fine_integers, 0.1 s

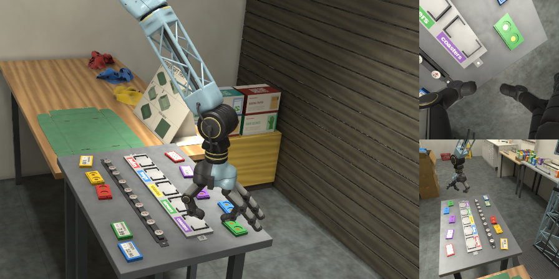R 576 -644 89, 3 -5 -100, 57 -82 5, 43, tips 0 -36 159, 30 124 157, 0 30 160, -30 124 157. Camera -316 -1491 846, 65 65 -39, 73 -68 10
57640,-64389,8882,29460,9290,235,4283,0,-3573,15946,3034,12427,15697,0,3039,16018,-3034,12428,15696

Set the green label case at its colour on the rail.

61047,-63891,7354,27248,14490,466,1747,0,-2473,15546,3034,11827,16196,0,1139,15118,-3034,11828,16196
